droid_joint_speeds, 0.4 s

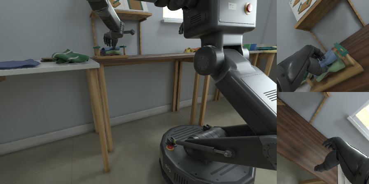R joints 142 63 -123 137 -121 63 -103, 460 -209 953, 21 2 -98, 97 9 21, 83, tips 15 -2 125, 21 96 125, 4 96 125, -13 96 122, -27 93 108. L joints 62 93 -77 126 -19 -35 106, 504 393 863, 63 1 -78, -78 -1 -63, 27, tips 15 -26 124, 21 -68 125, 4 -68 125, -12 -69 121, -28 -70 109. Torso joints 186. Base. Camera -452 625 848, 87 -38 -32, -41 -91 -3

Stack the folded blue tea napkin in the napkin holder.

[0.01, 0.00, 0.01, 0.00, 0.02, 0.01, -0.01, 0.13, 0.000, 0.000, 0.000, 0.000, 0.000, 0.000, 0.000, 0.000, 0.000, 0.000, 0.000, 0.000, 0.000, 0.000, 0.000, 0.13, 0.15, -0.05, 0.15, 0.20, 0.03, -0.16, 0.72, 0.000, 0.000, 0.000, 0.000, 0.000, 0.000, 0.000, 0.000, 0.000, 0.000, 0.000, 0.000, 0.000, 0.000, 0.000, -0.004, 0.000, 0.000, 0.000]
